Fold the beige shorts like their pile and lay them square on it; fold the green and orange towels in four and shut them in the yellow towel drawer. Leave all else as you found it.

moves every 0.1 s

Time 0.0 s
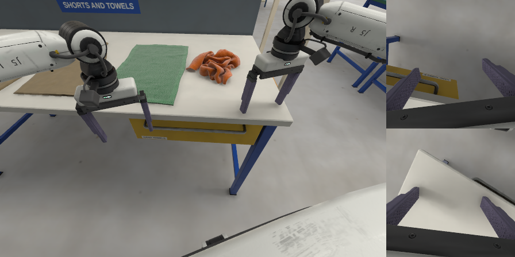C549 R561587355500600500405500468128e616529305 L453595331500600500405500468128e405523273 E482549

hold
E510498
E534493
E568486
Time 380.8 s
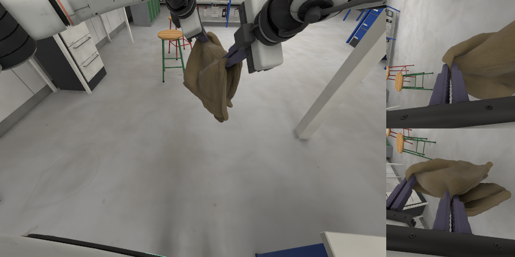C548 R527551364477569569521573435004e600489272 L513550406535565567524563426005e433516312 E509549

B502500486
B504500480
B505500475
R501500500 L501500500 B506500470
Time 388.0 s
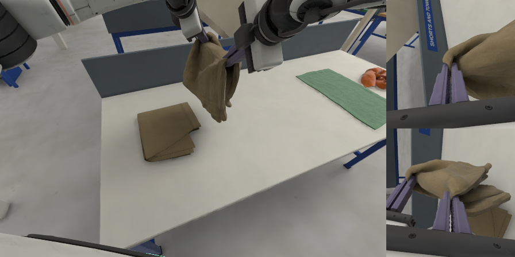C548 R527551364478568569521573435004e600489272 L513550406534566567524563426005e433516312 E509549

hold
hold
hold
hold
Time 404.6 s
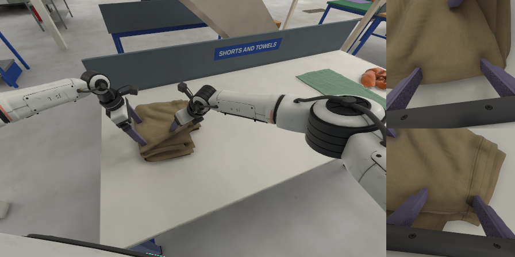C548 R491628374467585541578500562095e564546297 L449627360525596510536500407120e391549292 E509549

hold
R500502500 L501503500
hold
L500503501
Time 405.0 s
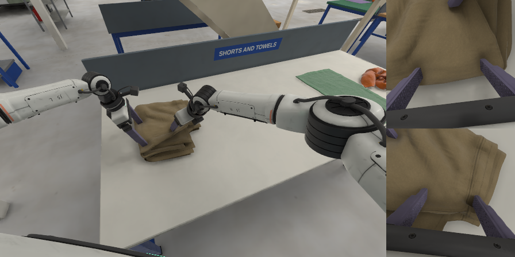C548 R491628374467585541578500562095e564546297 L449628360525596510536500407120e391549293 E509549

hold
L501502500
hold
hold
R500500501 L500499500500500500496
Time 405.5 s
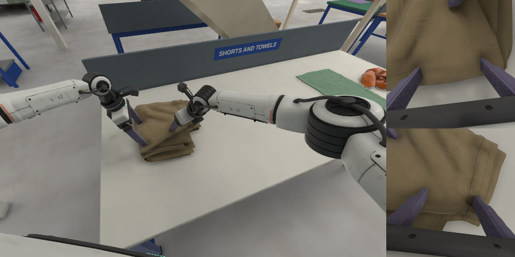C548 R491628374467585541578500562095e564546297 L449629361525596510536500407120e391549293 E509549

R500491501 L500490500
R500481500 L500479501500500500490
R500476500 L500474501500500500496
R500476500 L500476500
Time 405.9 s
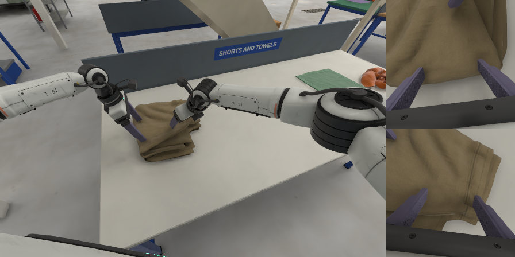C548 R491621374468585541579500562095e565542298 L449621360525596510536500407110e390547292 E509549

R500480500 L500483501500498500500
R501484500499501499497 L500490502500495500500
R502487499498501499500 L500495504500492500496
R504488499498502499500 L501497507500489500495
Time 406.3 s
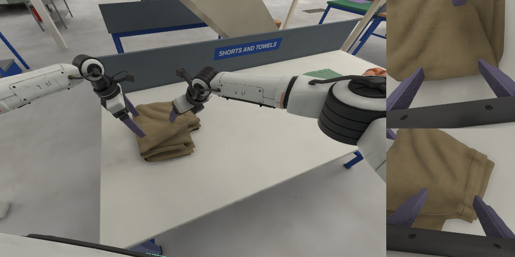C548 R491614374469586540579500561095e566538298 L449616361524596512542500409112e390545292 E509549

R508489499498502499500 L502498512501487500500
R510489498497502499500 L502498517501486499500
R513489497497502498493 L502498521501485499500
R516490496497503498490 L503498525501484499500
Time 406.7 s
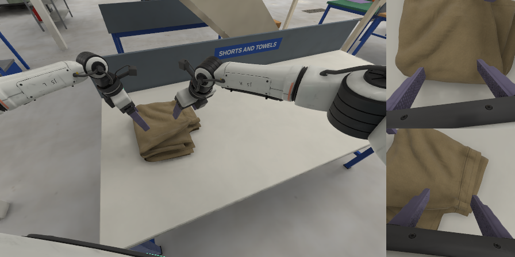C548 R495609373472588538581500559085e569534298 L450615368522596517560501420107e393545295 E509549

R521491495497503498500 L504499529501483500500
R523491494497503498496 L504499531501483500496
R526492493496503498500 L504499531501482500500
R527492492496502499497 L503499531501482499495
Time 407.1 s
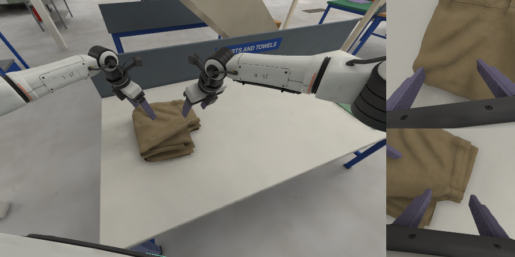C548 R505605371476590535584501555078e576530297 L452614381517596523579501439107e401545301 E509549

R528493491497502499500 L503499529501482499500
R530493490497503498496 L502499526502482500500
R529493490496503498500 L502499520502482500500
R528494490496503498496 L500499514501484500500
